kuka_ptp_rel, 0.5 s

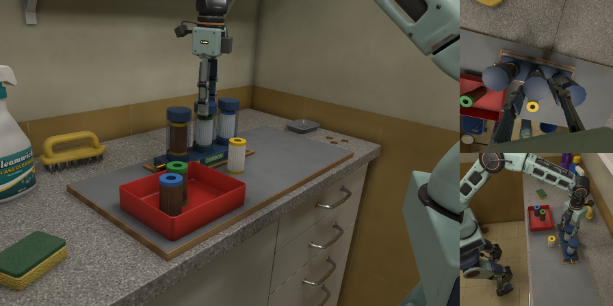R joints 15 45 -27 70 20 69 133, 549 -309 1041, 0 0 -100, 8 -100 0, 57. Torso joints 403. Base. Camera 244 553 1268, 25 -90 -36, -95 -29 7

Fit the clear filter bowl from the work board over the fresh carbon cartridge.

PTP_REL {A1 -3.57, A2 1.05, A3 -6.12, A4 0.86, A5 4.89, A6 0.17, A7 35.68}
GRIP(47.1)
SET_torso({t1 0.9})
